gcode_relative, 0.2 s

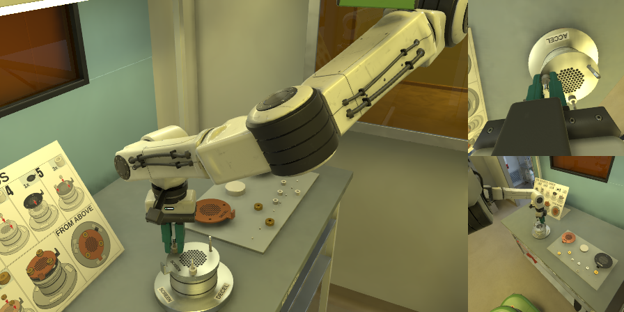R 755 163 100, 0 -1 -100, -95 -31 0, 15. Base. Camera 397 835 688, 29 -85 -45, -95 -32 0

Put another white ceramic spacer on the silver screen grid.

G91 G1 X0.1 Y0.2 Z-3.6 A0.0 B0.0 C0.0 S9.6
